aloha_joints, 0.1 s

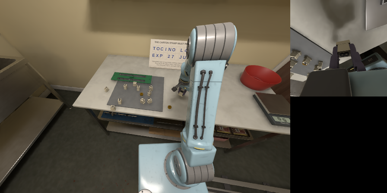R joints -5 29 -21 115 4 45 3, 501 -87 898, 1 0 -100, -65 -76 -1, 25. Torso joints 468. Base. Camera 16 181 1450, 63 -2 -78, -4 -100 0
[-0.082, 0.498, -0.360, 2.007, 0.074, 0.788, 0.052, 0.34, 0.468, 0.000, 0.000, 0.000]

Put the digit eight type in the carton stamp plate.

[0.048, 0.499, -0.346, 1.994, 0.057, 0.799, -0.092, 0.00, 0.468, 0.000, 0.000, 0.000]
